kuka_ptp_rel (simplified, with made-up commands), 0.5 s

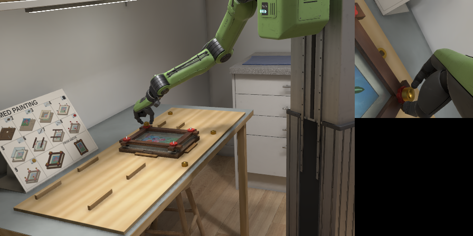R joints -10 44 77 -56 47, 341 -588 82, -27 -30 -91, 74 -68 0, 15, tips 15 25 124, 15 68 125, 7 43 70, -10 40 62. Torso joints 887. Base. Camera 997 1064 648, -42 -86 -30, -88 46 -7

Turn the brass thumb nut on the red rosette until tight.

PTP_REL {A1 -13.99, A2 5.79, A3 -2.15, A4 43.26, A5 -32.76}
GRIP(15.7)
SET_middle({middle_x -0.4, middle_y 0.0, middle_z 3.0})
SET_ring({ring_x 0.0, ring_y 0.1, ring_z 2.5})
